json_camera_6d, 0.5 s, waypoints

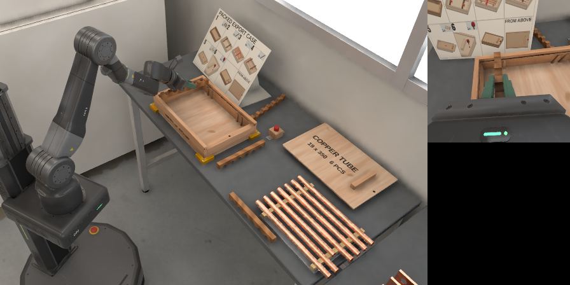R -97 -253 1831, 64 14 75, 55 60 -58, 18. Base. Camera 1225, 3 -71 -70
{"arm": {"position": [-0.097, -0.253, 1.831], "rotation": [0.534, -0.787, -0.308, 0.550, 0.600, -0.581], "gripper": 0.018}, "base": [0.000, 0.000, 0.000]}

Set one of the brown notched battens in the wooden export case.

{"arm": {"position": [-0.085, -0.250, 1.829], "rotation": [0.526, -0.798, -0.295, 0.580, 0.590, -0.562], "gripper": 0.000}, "base": [0.000, 0.000, 0.000]}
